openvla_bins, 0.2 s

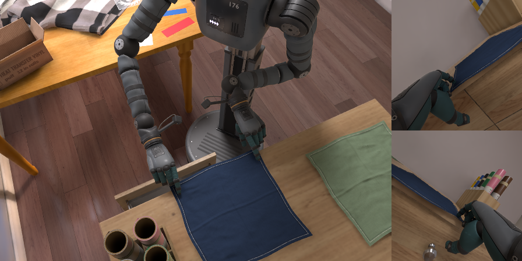R -62 168 960, 30 90 31, 28 23 -93, 43, tips 15 8 124, 15 87 125, 6 44 74, -10 40 66, -22 39 60. L 178 62 1014, 24 85 48, -30 -40 86, 56, tips 15 1 125, 15 -98 125, 6 -43 74, -10 -40 66, -22 -39 60. Camera 1779, -2 -50 -87

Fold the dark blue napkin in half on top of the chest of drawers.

119 126 130 125 131 129 105 128 128 128 128 128 128 128 128 128 128 128 128 128 128 128 119 124 131 127 130 131 109 128 128 128 128 129 128 128 128 128 128 128 128 128 128 128
